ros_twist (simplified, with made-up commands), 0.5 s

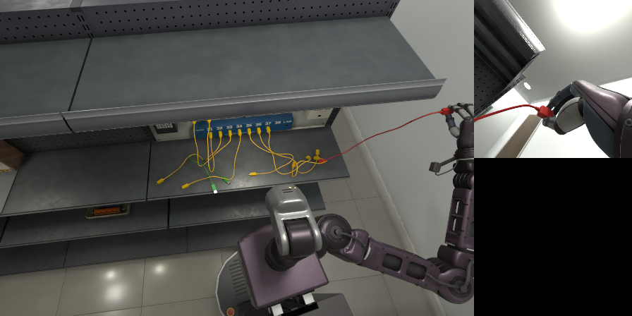R 256 -597 1489, 93 -31 -21, 22 0 97, 11, tips 12 26 104, 18 50 106, 3 50 105, -10 43 100, -24 46 92. Base. Camera 2 109 2001, 48 -14 -87, -29 -96 -1

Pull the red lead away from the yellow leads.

twist: {linear: {x: 0.000, y: 0.000, z: 0.000}, angular: {x: 0.00, y: 0.00, z: 0.00}}
gripper: {position: 0.000}
thumb: {thumb_x: 0.000, thumb_y: 0.000, thumb_z: 0.000}
index: {index_x: 0.000, index_y: 0.000, index_z: 0.000}
middle: {middle_x: 0.000, middle_y: 0.000, middle_z: 0.000}
ring: {ring_x: 0.000, ring_y: 0.000, ring_z: 0.000}
little: {little_x: 0.000, little_y: 0.000, little_z: 0.000}
cmd_vel: {linear: {x: 0.000, y: 0.000}, angular: {z: 0.000}}
